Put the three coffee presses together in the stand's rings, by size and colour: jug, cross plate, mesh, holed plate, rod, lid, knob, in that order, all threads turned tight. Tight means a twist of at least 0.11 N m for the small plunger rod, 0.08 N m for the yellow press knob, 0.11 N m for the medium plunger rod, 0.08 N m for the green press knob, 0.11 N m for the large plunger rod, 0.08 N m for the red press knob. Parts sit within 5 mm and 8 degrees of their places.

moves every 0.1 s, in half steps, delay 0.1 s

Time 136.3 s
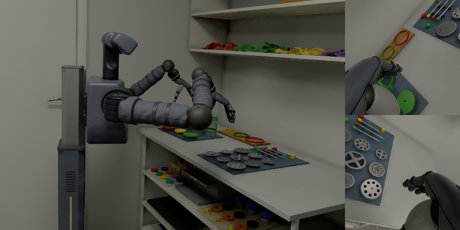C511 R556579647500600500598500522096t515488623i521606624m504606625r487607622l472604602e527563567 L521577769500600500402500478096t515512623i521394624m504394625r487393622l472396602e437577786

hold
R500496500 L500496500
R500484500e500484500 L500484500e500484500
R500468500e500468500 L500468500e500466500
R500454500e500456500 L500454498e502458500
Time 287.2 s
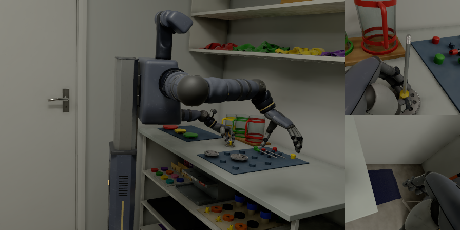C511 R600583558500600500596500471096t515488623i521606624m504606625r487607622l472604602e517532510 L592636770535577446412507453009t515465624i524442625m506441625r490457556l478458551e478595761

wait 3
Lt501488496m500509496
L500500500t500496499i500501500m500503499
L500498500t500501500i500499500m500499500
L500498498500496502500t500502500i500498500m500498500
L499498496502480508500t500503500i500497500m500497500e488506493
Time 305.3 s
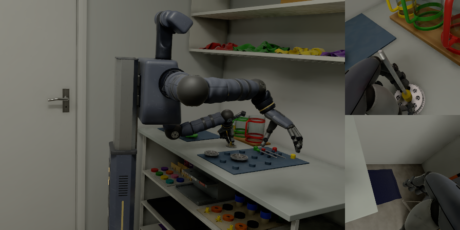C511 R600583558500600500596500471096t515488623i521606624m504606625r487607622l472604602e517532510 L594635768534594508523500403031t515476624i523431625m507430626r490460566l479461559e506613725

hold
hold
hold
Lt500492500i500507500m500508500
Lt500488500i500511500m500512500
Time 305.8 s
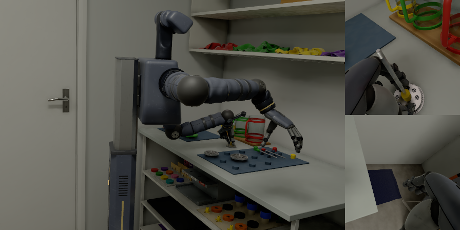C511 R600583558500600500596500471096t515488623i521606624m504606625r487607622l472604602e517532510 L594636768534594508523500403030t515476624i523431625m507430626r490460566l479461559e507613725

Lt500494500i500506501m500506500
Lt500492498i500503499m500504498r500500499
Lt501483494i499507497m499508496r500500497l500500498
Lt503473489i498513495m499513494l501500497
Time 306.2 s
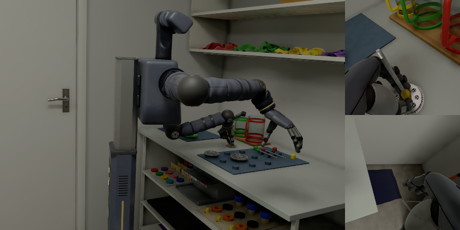C511 R600583558500600500596500471096t515488623i521606624m504606625r487607622l472604602e517532510 L594636768534594508523500403012t515466624i524439625m507440625r490460566l479461559e507613725

Lt503474489i498514495m499514494r500500497
L498504500t503476490i498512496r500500497l501499497
L499508502500516500500r500500497e480500519
L499506504498552500500r500500497l500500498e445498546
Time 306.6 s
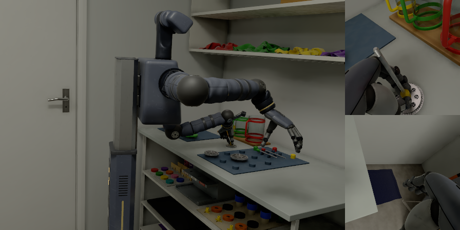C511 R600583558500600500596500471096t515488623i521606624m504606625r487607622l472604602e517532510 L594636768534594508521500402008t515464623i524441625m506440625r490460562l479460556e507613725

L499506506498580500500r500500497l500500498
L499506506500590500500
L499506506500590500500t503477490i498509496m499512494r500499497l500499498
L503506505500590500500t503478491i498509497m499512495l500499498e447452595
